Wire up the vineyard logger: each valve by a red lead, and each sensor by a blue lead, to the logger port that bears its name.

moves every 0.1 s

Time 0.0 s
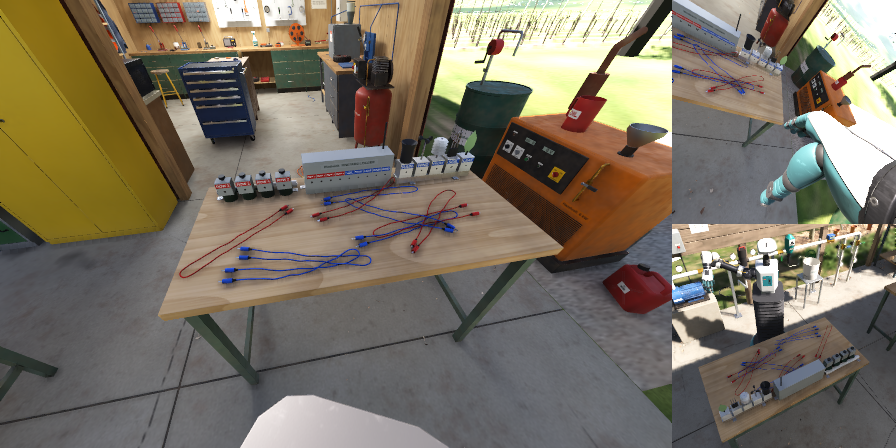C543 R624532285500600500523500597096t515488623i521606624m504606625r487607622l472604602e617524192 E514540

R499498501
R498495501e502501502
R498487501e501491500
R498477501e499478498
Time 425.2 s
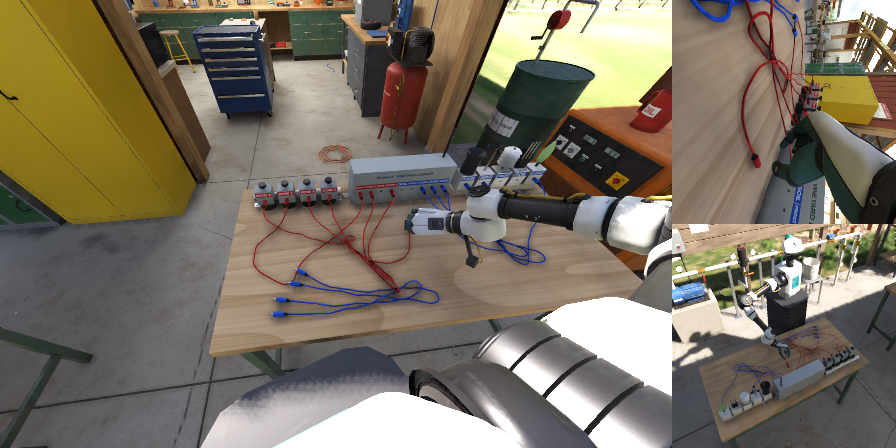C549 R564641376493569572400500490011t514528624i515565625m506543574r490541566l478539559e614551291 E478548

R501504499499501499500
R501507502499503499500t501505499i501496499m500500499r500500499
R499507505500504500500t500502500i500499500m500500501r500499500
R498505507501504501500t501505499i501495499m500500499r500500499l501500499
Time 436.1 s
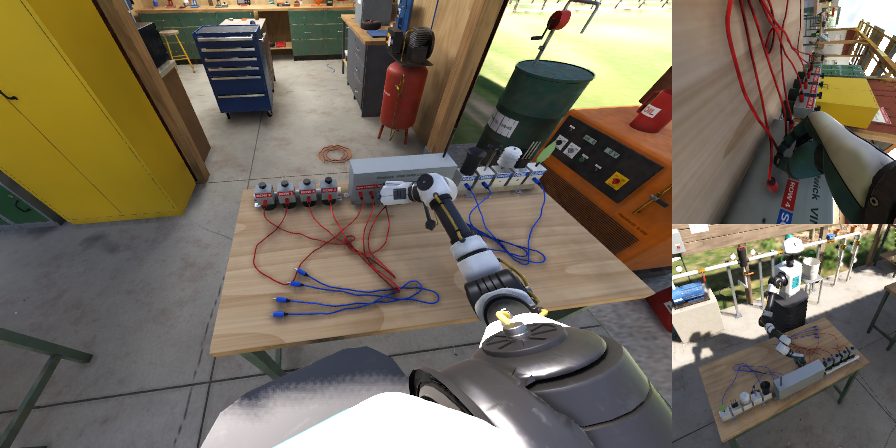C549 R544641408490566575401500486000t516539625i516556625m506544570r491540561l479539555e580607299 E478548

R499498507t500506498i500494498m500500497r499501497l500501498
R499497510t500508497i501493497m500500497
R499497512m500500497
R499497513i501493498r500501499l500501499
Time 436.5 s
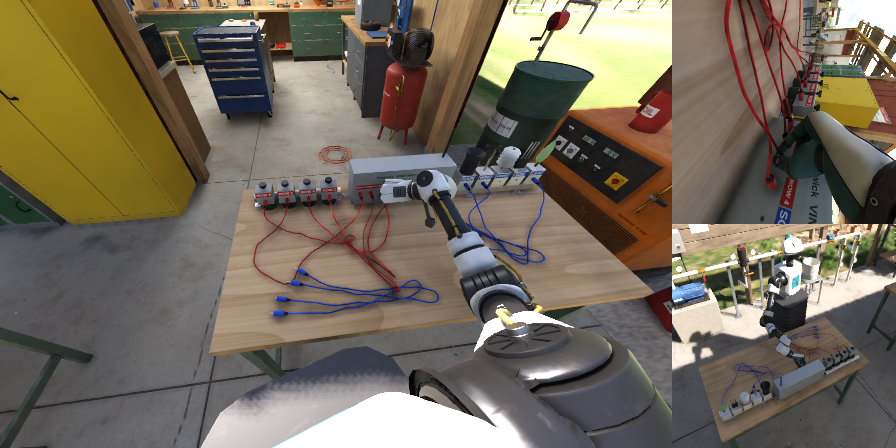C549 R544640411489566574401500486000t517538624i516556625m506544566r490541559l479540554e578606301 E478548

R499499511
Rm500500501r500501500
Rr500500501l500500501
hold
Rm500500501
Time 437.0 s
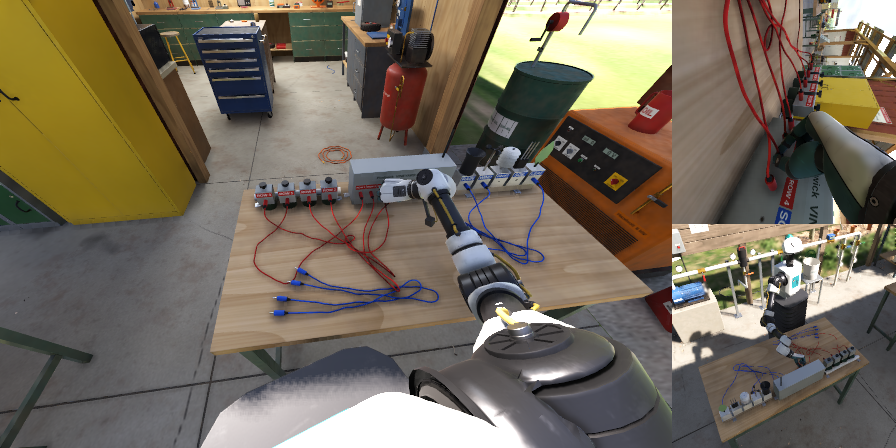C548 R544640411489566574401500485000t518539624i517556625m506544567r490541559l478541554e577606303 E478548

R499499509
R500498503
R500498498t498508498r500500501l501499501
R499498497t498504499i500496499m500500502r500500502
R499498498t498497500i499502500m500500505r500500503l501498503
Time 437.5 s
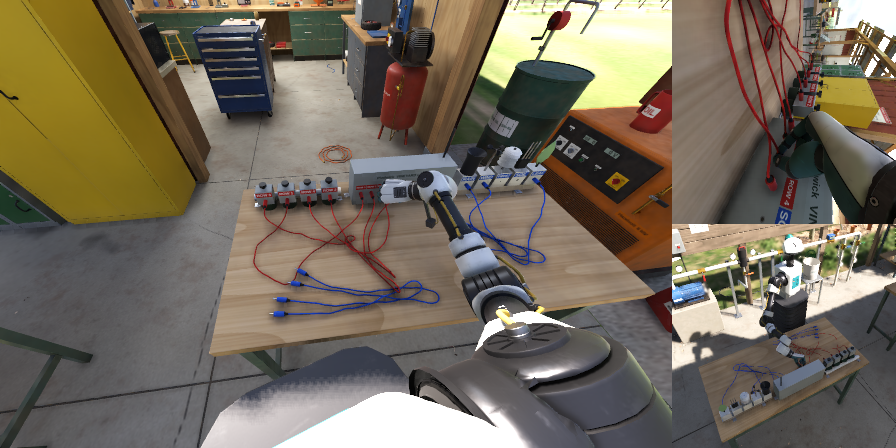C549 R544640409489566575401500486000t517538625i516556625m506544568r490541560l479540555e579606300 E478548

Rt498492500i499507500m500500505r500500504l500498503
Rt498491500i499508500m500500505
Rt499493500i499507500m500500502l500500502
Rt500497500i500503500m500500501r500500502
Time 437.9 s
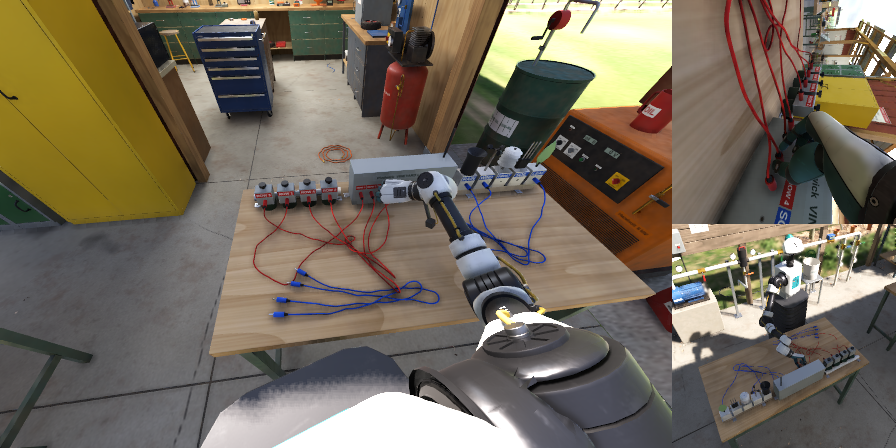C549 R544640409490566575401500486009t515530625i515563625m506544574r490541564l479538558e579607299 E478548

hold
R500496497r500499501l500500501
R501488490r500499501
R502481483t500501500
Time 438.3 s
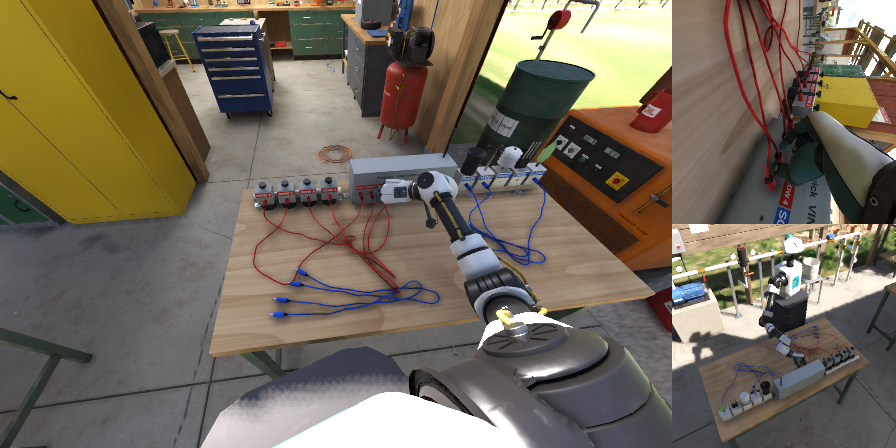C549 R545639408490566575401500486010t515529625i516564625m506544574r490540566l478539559e581606298 E478548

R501483485
hold
R499497498
hold
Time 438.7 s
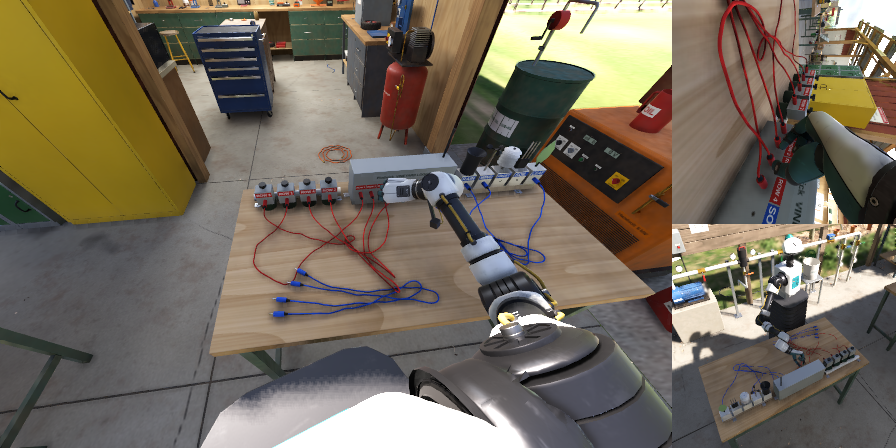C549 R545635405490566575401500486009t515530625i516564625m506544574r490540566l478539559e586605296 E478548

hold
hold
hold
Rt500495501i499506502
Rt500483502i499519502
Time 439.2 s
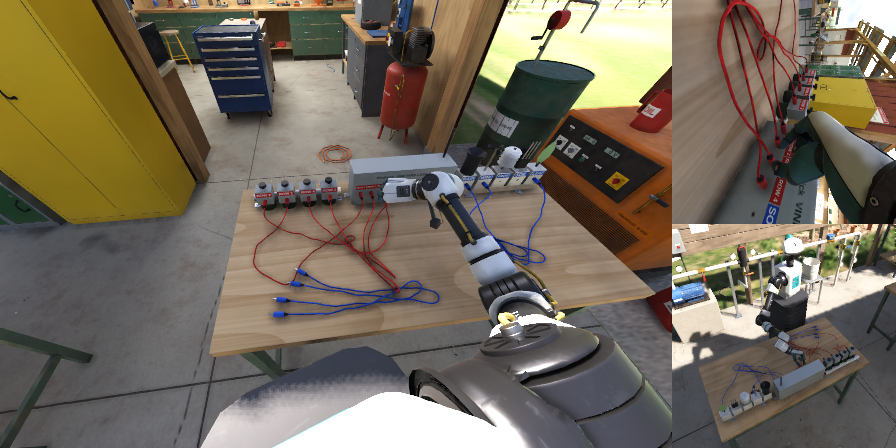C549 R545635405490566575401500486013t515528625i515568627m506544574r490540566l478539559e586605296 E478548

Rt500469501i499532500
Rt500465498i500534497
Rt500473496i501523496
Rt500486497
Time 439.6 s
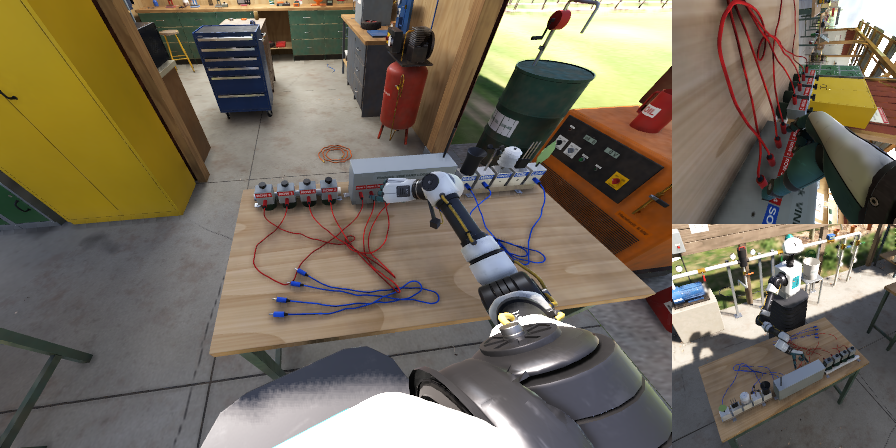C549 R545635405490566575401500486068t515491624i515604624m506544574r490540566l478539559e586605296 E478548

hold
hold
hold
B499502493
B496508478
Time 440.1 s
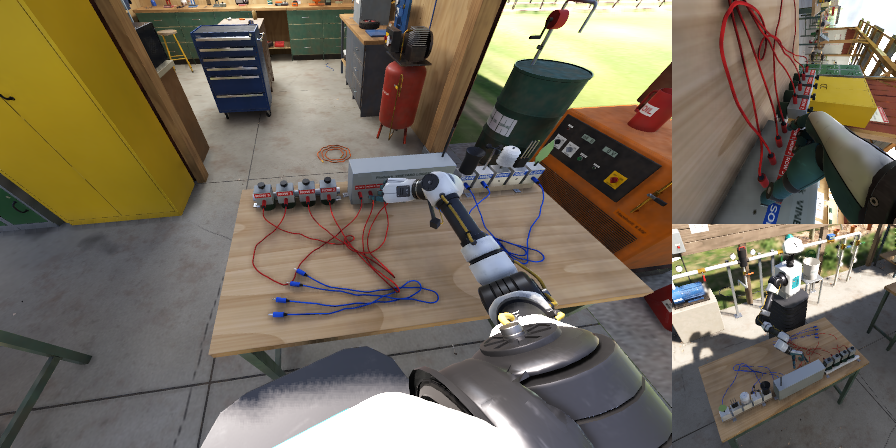C549 R545635404490566575401500486072t515488623i515606624m506544574r490540566l478539559e585605296 E478548

B493515459
B490520445
B489522437
B489523437
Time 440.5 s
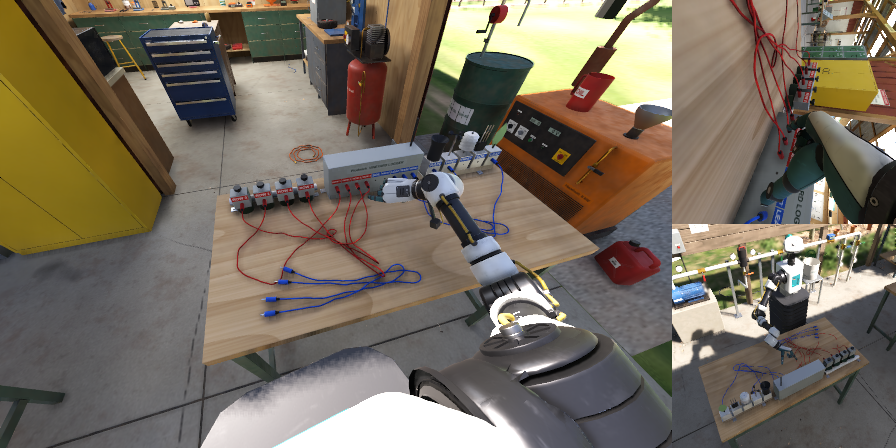C549 R545635404490565575401500486072t515488623i515606624m506544574r490540566l478539559e585605299 E478548

B491520445
B494514460
B497506480
hold
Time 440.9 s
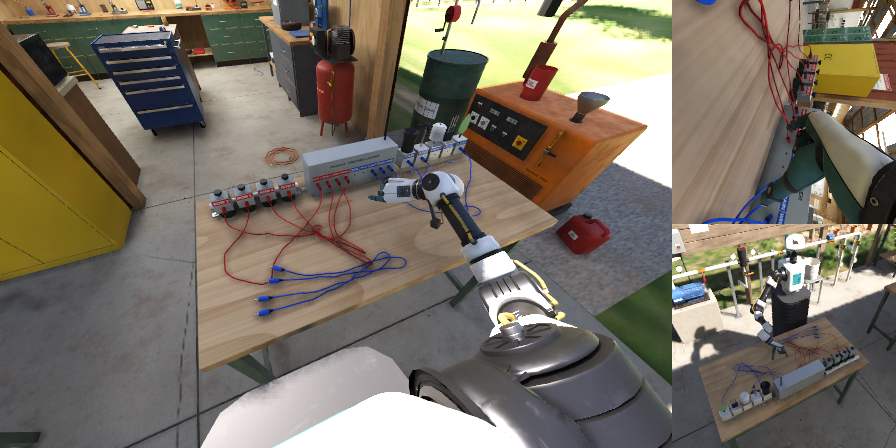C549 R546635405490565575401500486072t515488623i515606624m506544574r490540566l478539559e587605297 E478548

hold
hold
hold
hold
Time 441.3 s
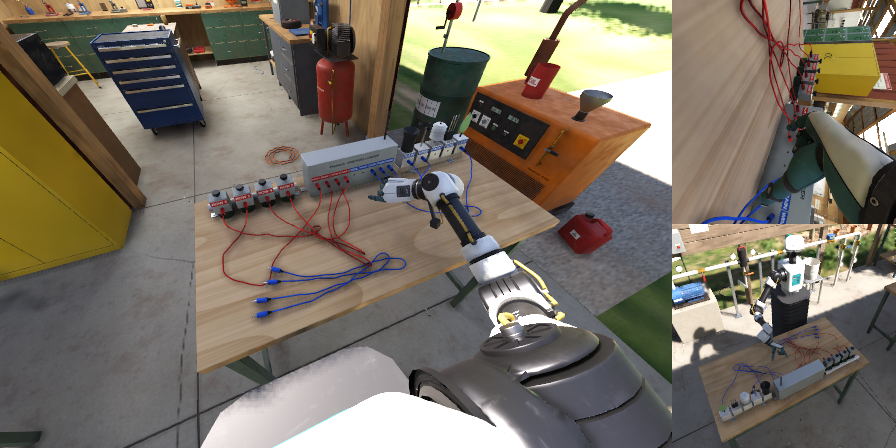C549 R545635405490566575401500486072t515488623i515606624m506544574r490540566l478539559e585605295 E478548

hold
hold
hold
hold
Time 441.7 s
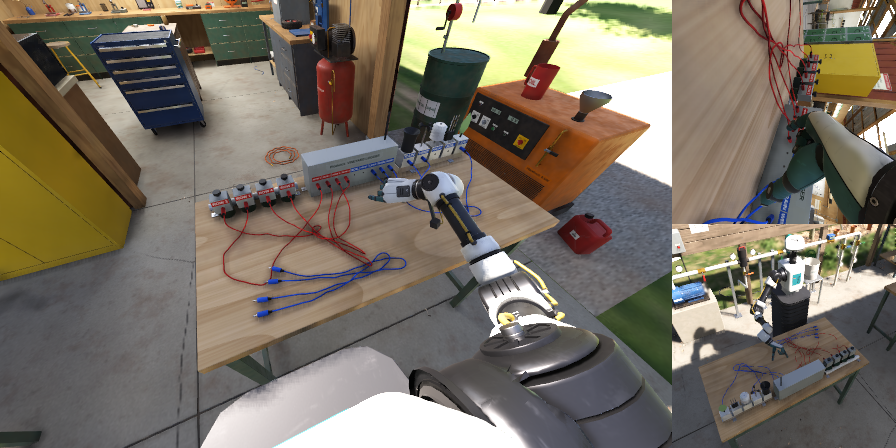C549 R545635405490566575401500486072t515488623i515606624m506544574r490540566l478539559e586605296 E478548

hold
hold
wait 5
R500499491498504500500t500504501i500496501
R501500482497509500500t500516501i499482498
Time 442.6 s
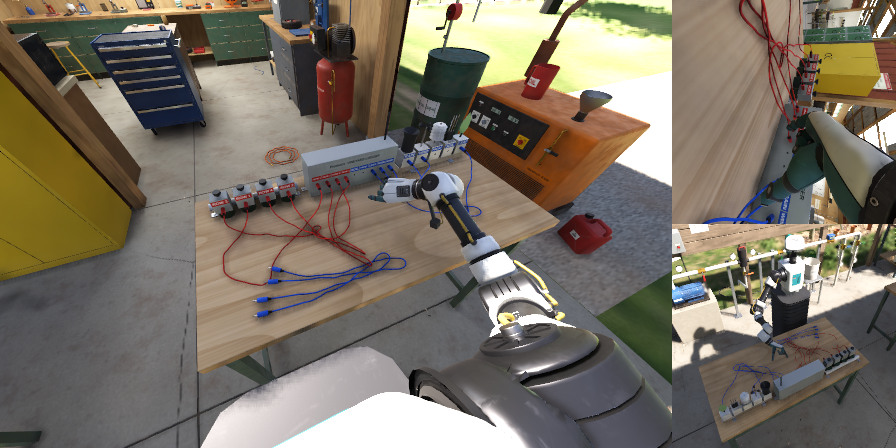C549 R545635404491566574401500487071t515489623i515605624m506544574r490540566l478539559e586605295 E478548

R502500474495514499500t500515500
R502500470493518500500t500512497i500485491
R501499470492521501500t500509491i501487484
R500500470491523501500t501512484i502489487
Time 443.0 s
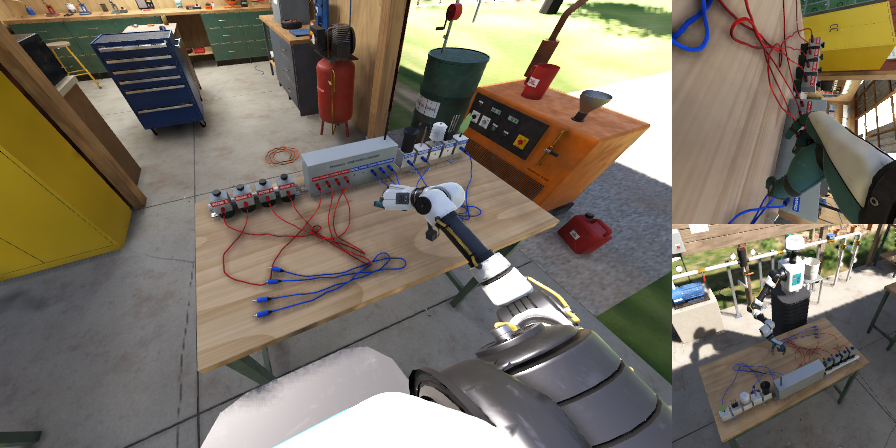C549 R547636394506572569400500509041t515507621i515581615m506544574r490540566l478539559e592606285 E478548

R500500471490525502500i502490493
R501500472489527503500t501511491i501491499
R502500474490529505500t501510497i501488500
R502500474490531506500t501510499i501489500
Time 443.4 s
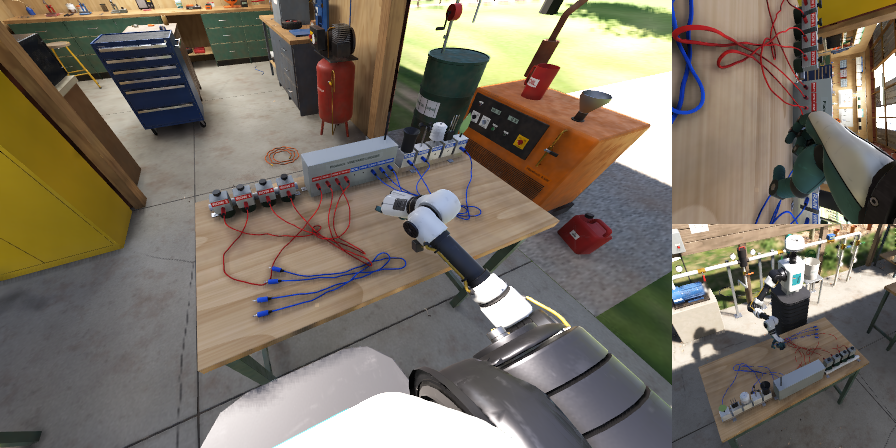C549 R548637383525581553409500542021t517520607i517568608m506544574r490540566l478539559e591611278 E478548

R502501475490532507500t501509499i501494500
R502500475489533508500i501497499
R503500476490534509500t500507499
R503500477491534511500t499496499i500497499r500500499
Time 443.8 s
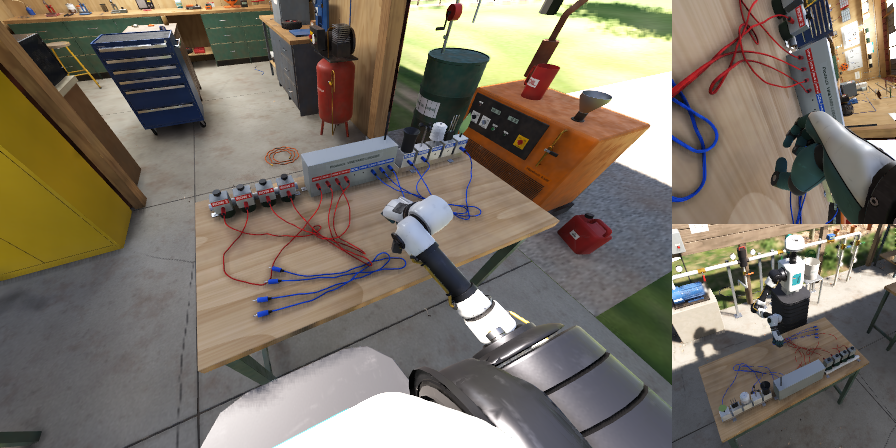C549 R550638372533590529435500576008t517530606i518562608m506544574r490540566l478539559e585617274 E478548

R503501478493534512500t500499500i500499500r499500500
R504501479494534512500t500502500
R504501479496535512500t501503500
R504501480497534513500t500503500
